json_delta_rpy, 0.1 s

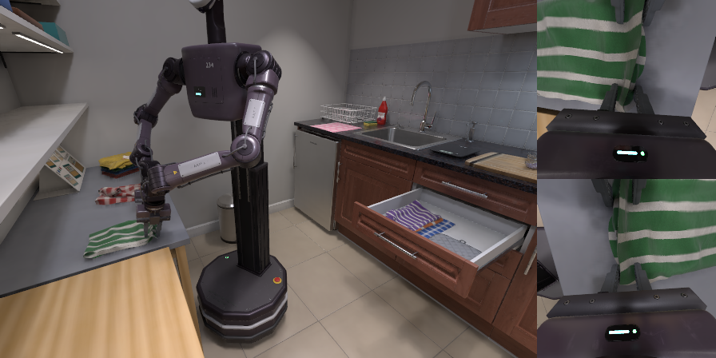R 375 -155 799, 30 13 -95, 86 -47 21, 27. L 433 -56 799, 8 -28 -96, -85 49 -21, 31. Base. Camera 881 760 1356, -77 -50 -39, -54 84 -2

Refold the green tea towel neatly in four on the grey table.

{"right": {"position": {"x": 0.9, "y": -0.7, "z": -0.2}, "rotation": {"roll": -0.1, "pitch": -0.4, "yaw": -0.2}, "grip": 0.09}, "left": {"position": {"x": 0.9, "y": -0.8, "z": -1.1}, "grip": 0.18}}
